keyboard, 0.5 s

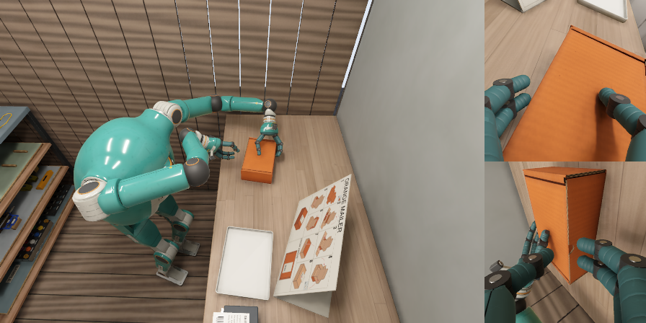R -47 918 860, 82 56 11, -57 82 10, 26, tips 0 -22 146, 12 21 147, -12 21 147. L 120 954 889, -4 59 -81, -97 -21 -11, 78, tips 0 48 146, 12 -47 147, -12 -48 147. Base. Camera 1030, -1 75 66, 100 1 0

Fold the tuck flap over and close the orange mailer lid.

R> x1 L> a2 r28 w1 x9 thumb 0 -5 0 index 0 5 0 middle 0 5 0
